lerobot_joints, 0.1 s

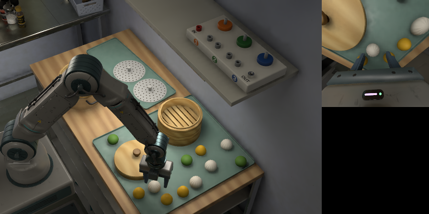R joints 30 34 -6 116 8 30 -85, 432 -259 58, 1 0 -100, 68 -74 0, 62. Torso joints 537. Base. Camera -54 -1014 1442, 37 56 -74, 85 -53 2
{"j1.pos": 30.0, "j2.pos": 33.6, "j3.pos": -6.3, "j4.pos": 116.0, "j5.pos": 8.2, "j6.pos": 30.4, "j7.pos": -84.8, "grip.pos": 57, "t1.pos": 536.6, "forward.pos": 0.0, "left.pos": 0.0, "turn_left.pos": 0.0}

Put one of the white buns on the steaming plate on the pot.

{"j1.pos": 29.8, "j2.pos": 34.3, "j3.pos": -6.1, "j4.pos": 116.8, "j5.pos": 8.4, "j6.pos": 28.8, "j7.pos": -84.6, "grip.pos": 57, "t1.pos": 536.5, "forward.pos": 0.1, "left.pos": 0.0, "turn_left.pos": 0.0}
